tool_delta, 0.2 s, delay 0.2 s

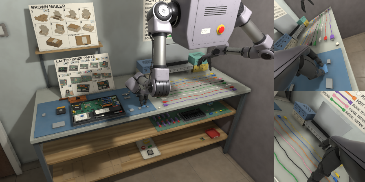R 557 642 1456, 0 100 0, -58 0 81, 96, tips 15 -12 123, 26 105 124, 5 106 125, -16 106 122, -40 102 103. L 48 791 1137, 0 100 -1, -67 -1 -74, 1, tips 15 -34 125, 21 -57 126, 5 -44 69, -11 -40 60, -27 -37 55. Base. Camera 814, 0 52 86, 100 0 0

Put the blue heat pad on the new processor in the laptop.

R500500500t500500500i500500500m500500500r500500500 L500501468500500500499t502484495i499516493m500500496r500499496l500499498 B500500500
